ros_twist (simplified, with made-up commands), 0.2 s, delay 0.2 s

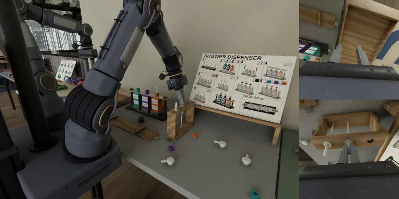R 504 -265 160, 0 -34 -94, 100 0 0, 7. L 372 298 280, 0 0 -100, -19 98 0, 38. Base. Camera -163 -608 444, 72 60 -35, 63 -77 -2

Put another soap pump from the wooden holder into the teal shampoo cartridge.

right_twist: {linear: {x: -0.001, y: -0.001, z: 0.098}, angular: {x: 0.00, y: 0.00, z: 0.00}}
right_gripper: {position: 0.000}
left_twist: {linear: {x: 0.000, y: 0.000, z: 0.000}, angular: {x: 0.00, y: 0.00, z: 0.00}}
left_gripper: {position: 0.038}
cmd_vel: {linear: {x: 0.000, y: 0.000}, angular: {z: 0.00}}
